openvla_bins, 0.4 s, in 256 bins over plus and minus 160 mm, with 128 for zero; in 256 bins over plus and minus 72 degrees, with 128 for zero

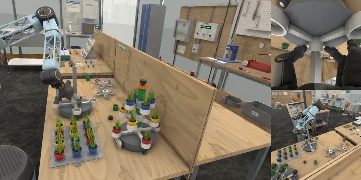R -416 66 1219, 18 50 85, -91 -23 33, 57, tips 0 -41 175, 30 106 171, 0 39 178, -30 106 171. Camera 1408, 10 -92 -37

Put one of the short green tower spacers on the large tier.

126 123 120 128 128 128 106 128 129 128 128 136 121 128 128 128 128 136 121
